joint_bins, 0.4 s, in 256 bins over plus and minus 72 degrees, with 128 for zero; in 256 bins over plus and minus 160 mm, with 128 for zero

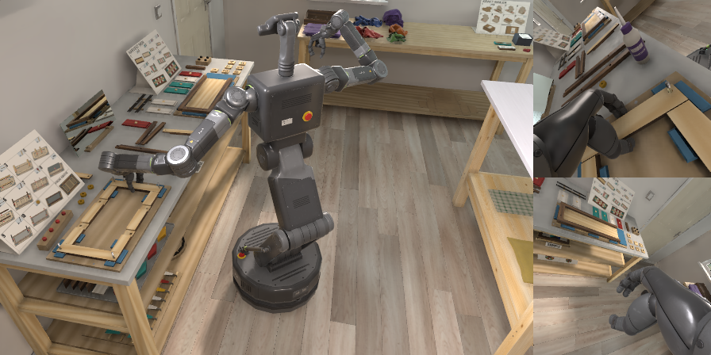R joints 24 79 22 118 94 -99 12, 327 -396 363, 0 0 -100, 95 30 0, 41, tips 15 18 124, 24 73 125, 7 74 125, -10 40 66, -22 39 60. L joints 128 125 -124 70 -73 84 89, 134 651 27, -3 -2 -100, -76 65 1, 45, tips 15 -17 124, 24 -76 125, 6 -78 125, -9 -36 61, -21 -40 53. Torso joints 384. Base. Camera -1295 810 1119, 68 -39 -62, -48 -87 1

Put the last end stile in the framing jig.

128 128 128 128 128 128 128 102 128 131 128 128 128 128 128 128 128 128 128 127 129 128 127 128 128 128 128 128 128 128 120 128 128 128 128 128 128 127 128 128 128 128 128 128 128 128 128 128 128 128
